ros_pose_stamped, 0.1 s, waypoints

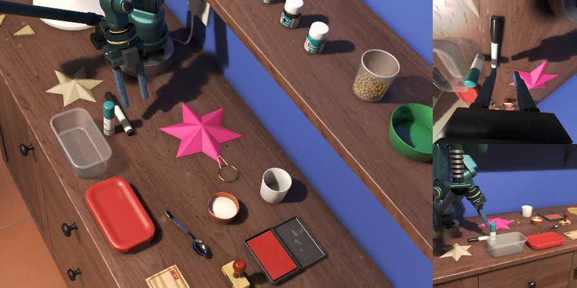R 171 -118 876, 38 5 -92, -1 100 4, 38. Camera 994 -581 1932, -46 42 -78, 53 84 13
pose: {position: {x: 0.1713, y: -0.1183, z: 0.8761}, orientation: {x: -0.002, y: 0.981, z: 0.023, w: 0.193}}
gripper: {position: 0.0378}

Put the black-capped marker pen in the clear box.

pose: {position: {x: 0.1472, y: -0.1315, z: 0.8707}, orientation: {x: -0.005, y: 0.979, z: -0.003, w: 0.206}}
